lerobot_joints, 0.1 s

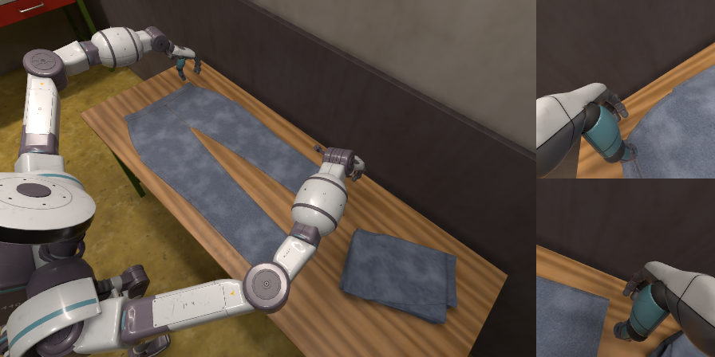R joints 131 25 -88 57 71 -64 35, 1054 -154 140, 0 0 -100, 100 1 0, 62, tips 21 17 153, 30 99 155, 6 99 154. L joints -5 113 26 69 110 -44 5, 801 760 135, 0 -1 -100, -97 -23 0, 62, tips 21 -17 153, 30 -99 155, 6 -99 154. Torso joints 277. Base. Camera 425 -530 1102, 32 46 -83, 85 -53 3
{"right_j1.pos": 130.7, "right_j2.pos": 24.7, "right_j3.pos": -87.9, "right_j4.pos": 56.7, "right_j5.pos": 70.9, "right_j6.pos": -64.5, "right_j7.pos": 35.1, "right_grip.pos": 52, "right_thumb_x.pos": 21.0, "right_thumb_y.pos": 17.1, "right_thumb_z.pos": 153.2, "right_index_x.pos": 29.8, "right_index_y.pos": 98.8, "right_index_z.pos": 154.6, "right_middle_x.pos": 5.9, "right_middle_y.pos": 99.4, "right_middle_z.pos": 154.2, "left_j1.pos": -5.1, "left_j2.pos": 112.9, "left_j3.pos": 26.4, "left_j4.pos": 68.7, "left_j5.pos": 110.1, "left_j6.pos": -43.7, "left_j7.pos": 4.5, "left_grip.pos": 52, "left_thumb_x.pos": 21.1, "left_thumb_y.pos": -17.1, "left_thumb_z.pos": 153.2, "left_index_x.pos": 29.7, "left_index_y.pos": -98.7, "left_index_z.pos": 154.6, "left_middle_x.pos": 6.0, "left_middle_y.pos": -99.3, "left_middle_z.pos": 154.2, "t1.pos": 277.1, "forward.pos": 0.0, "left.pos": 0.0, "turn_left.pos": 0.0}

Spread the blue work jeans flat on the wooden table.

{"right_j1.pos": 127.7, "right_j2.pos": 21.0, "right_j3.pos": -86.2, "right_j4.pos": 50.4, "right_j5.pos": 72.6, "right_j6.pos": -60.2, "right_j7.pos": 26.8, "right_grip.pos": 52, "right_thumb_x.pos": 21.1, "right_thumb_y.pos": 16.7, "right_thumb_z.pos": 153.3, "right_index_x.pos": 29.7, "right_index_y.pos": 98.7, "right_index_z.pos": 154.6, "right_middle_x.pos": 5.9, "right_middle_y.pos": 99.6, "right_middle_z.pos": 154.3, "left_j1.pos": -12.2, "left_j2.pos": 114.9, "left_j3.pos": 29.1, "left_j4.pos": 64.4, "left_j5.pos": 113.8, "left_j6.pos": -40.4, "left_j7.pos": 1.9, "left_grip.pos": 52, "left_thumb_x.pos": 21.2, "left_thumb_y.pos": -16.8, "left_thumb_z.pos": 153.3, "left_index_x.pos": 29.6, "left_index_y.pos": -98.9, "left_index_z.pos": 154.6, "left_middle_x.pos": 5.9, "left_middle_y.pos": -99.4, "left_middle_z.pos": 154.2, "t1.pos": 277.0, "forward.pos": 0.0, "left.pos": 0.0, "turn_left.pos": 0.0}
